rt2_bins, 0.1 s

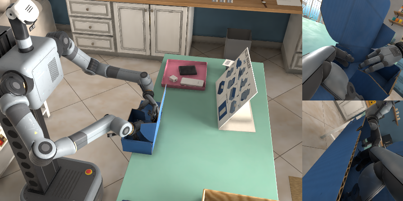R 576 4 800, 43 7 -90, -1 100 7, 66, tips 13 5 123, 27 86 124, 6 88 124, -13 41 66. L 546 141 821, -27 -88 -39, -94 34 -10, 96, tips 16 12 122, 29 -103 124, 6 -104 125, -13 -40 66. Base. Camera 913 -1077 1985, -20 74 -64, 97 25 -2

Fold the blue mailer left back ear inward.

0 128 128 128 128 128 128 84 128 128 128 128 128 128 128 128 128 128 128 128 125 145 132 129 133 136 0 128 128 128 128 128 128 128 128 128 128 128 128 128 128 128
